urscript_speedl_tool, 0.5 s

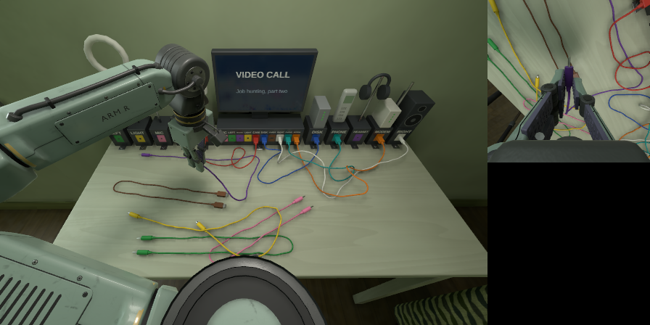R -118 414 356, -6 100 3, 53 0 85, 11. Base. Head 0 50. Camera 579, 0 76 65, 100 0 0

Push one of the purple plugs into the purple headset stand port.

speedl(in_tool([-0.239, 0.149, -0.033, -0.05, 0.00, 0.57]), a=5)
rq_move(239)
set_base([0.000, 0.000, 0.000])
set_head([0.00, 0.00])
